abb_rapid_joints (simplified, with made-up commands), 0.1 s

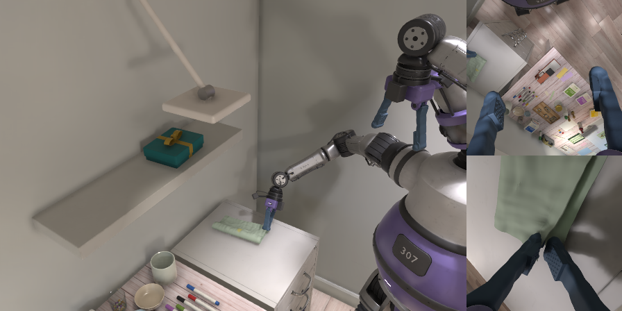R joints -45 55 23 94 -84 46 25, 317 -535 748, 47 33 -82, -66 -48 -57, 2. L joints 155 -2 -99 56 -27 115 -112, 307 -30 1434, 0 0 -100, 0 100 0, 100. Torso joints 257. Camera 931 444 1816, -37 -77 -52, -90 44 -2
T_ROB_R: MoveAbsJ [-44.6,55.2,23.0,94.2,-83.9,46.3,24.5], v10, fine, tool0;
T_ROB_R: g_MoveTo 1.7;
T_ROB_L: MoveAbsJ [155.2,-2.1,-99.5,56.1,-26.7,114.9,-112.4], v10, fine, tool0;
T_ROB_L: g_MoveTo 100.0;
Set_torso [256.9];

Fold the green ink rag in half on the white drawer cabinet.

T_ROB_R: MoveAbsJ [-45.1,56.2,22.9,94.7,-84.7,46.3,26.2], v40, fine, tool0;
T_ROB_R: g_MoveTo 17.8;
